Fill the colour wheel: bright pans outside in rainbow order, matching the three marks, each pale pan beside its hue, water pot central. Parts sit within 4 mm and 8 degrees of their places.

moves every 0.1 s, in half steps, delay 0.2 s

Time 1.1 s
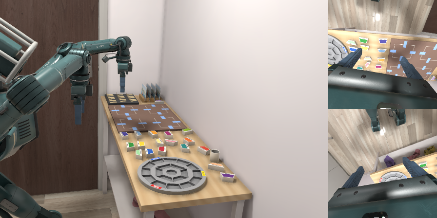C518 R433606528500600500487500599110e417566455 L458606633500600500486500599110e388570652

hold
R500498500 L500498500
R500490500e500490500 L500490500e500490500
R500480500e500478500 L500480500e500478500
R500470500e500468500 L500470500e500468500
R500462500e500462500 L500462500e500462500
R500454500e500458500 L500454500e501458498
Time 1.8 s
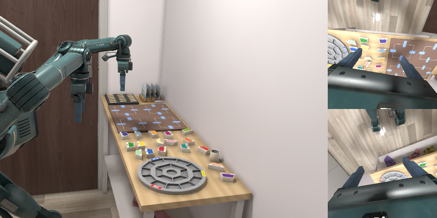C518 R433604528500600500487500599110e417563455 L459603633500600500486500599110e388568651

R500450500e499458502 L500448500e501456498
R500452500e499456502 L500450500e501456498
R500456500e500458500 L500458500e500458500
R500460500e500460500 L500462500e500460500
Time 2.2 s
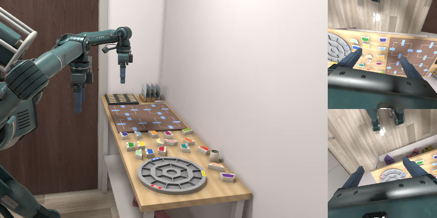C518 R433594528500600500487500599110e417554456 L458593633500600500486500599110e388559651

R500460500e500460500 L500460500e500460500
R500462500e500460500 L500460500e500460500
R500460500e500460500 L500460500e500460500
R500460500e500460500 L500462500e500460500
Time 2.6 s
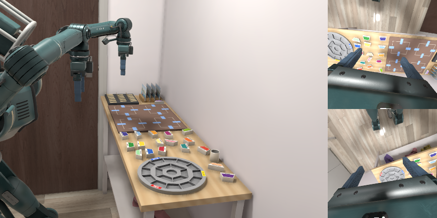C518 R433585528500600500487500599110e417545456 L458584633500600500486500599110e389550651

R500458500e500460500 L500458500e500460500
R500460500e500460500 L500460500e500460500
R500464500e500460500 L500462500e500460500
R500462500e500460500 L500462500e500460500
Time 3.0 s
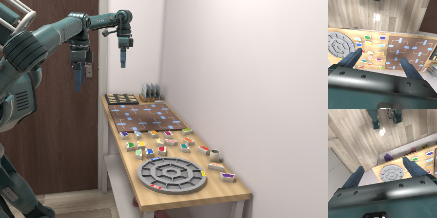C518 R433576528500600500487500599110e417536456 L458575633500600500486500599110e388541651

R500458500e500460500 L500460500e500460500
R500458500e500460500 L500458500e500460500
R500460500e500460500 L500460500e500460500
R500462500e500460500 L500462500e500460500
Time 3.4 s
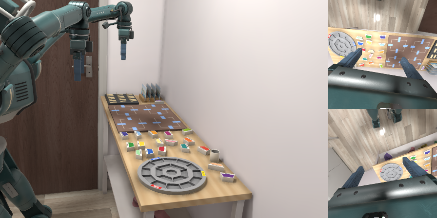C518 R433567528500600500487500599110e417528456 L458566633500600500486500599110e388532651

R500462500e500460500 L500462500e500460500
R500460500e500460500 L500460500e500460500
R500462500e500460500 L500460500e500460500
R500462500e501462498 L500462500e500462500
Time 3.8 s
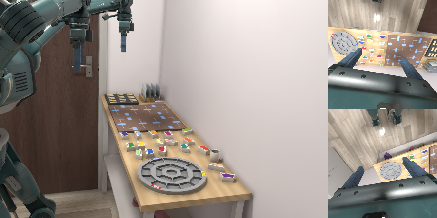C518 R433558528500600500487500599110e417519456 L458558633500600500486500599110e388523651

R500466500e501462498 L500466500e499464502
R500474500e501464496 L500474500e500466506
R500484500e501476498 L500484500e499478504
R500494500e501492498
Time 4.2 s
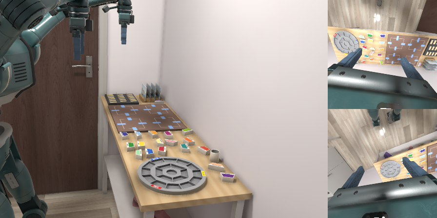C518 R433550528500600500487500599110e417510456 L458549633500600500486500599110e388515651

L500500500
hold
hold
B501500499
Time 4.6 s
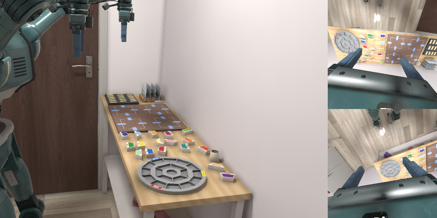C518 R433548528500600500487500599110e417507455 L458548633500600500486500599110e388512652

B504500493
B510500482
B518500470
B525500458
B531499448
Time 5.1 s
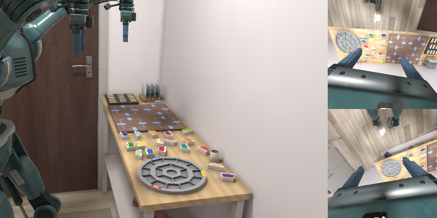C518 R434548526501600500489500599110e417507454 L462547630501600500488500599110e393512651

B535498440
B539498433
B542498428
B544498425
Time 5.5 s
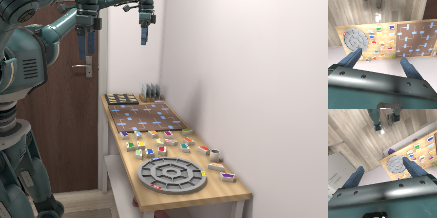C518 R443548514500600500504500600110e416507445 L487548613500600500503500600110e422512643

B545498424
B545498425
B543497428
B540498431
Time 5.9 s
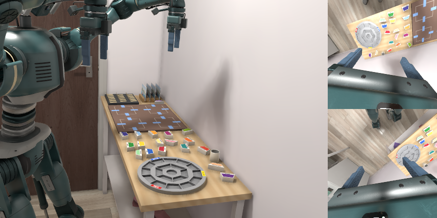C518 R454548493500600500527500596110e411507433 L519548580500600500526500597110e462512625

B535498438
B530499447
B525499457
B519500468
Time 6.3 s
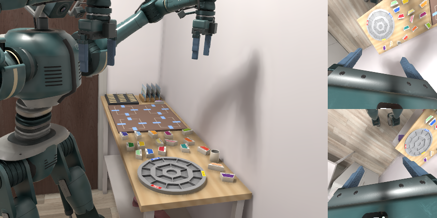C518 R459548472500600500546500589110e404507422 L541548543500600500545500589110e494512599

B512500479
hold
hold
hold
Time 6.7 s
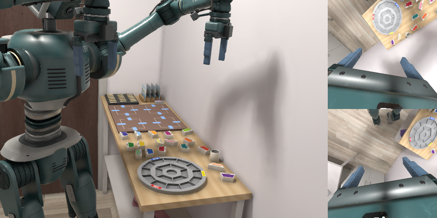C518 R460548462500600500555500583110e400507418 L548548524500600500554500584110e508512584

hold
hold
hold
hold
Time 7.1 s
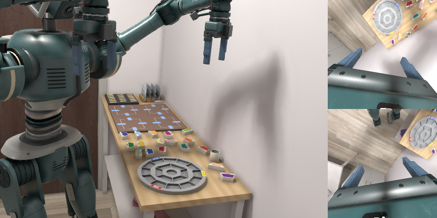C518 R459548462500600500555500583110e400507418 L548547524500600500554500584110e508512585

hold
L499512508500494500460
L499526519500486500460
L497546535500474500460
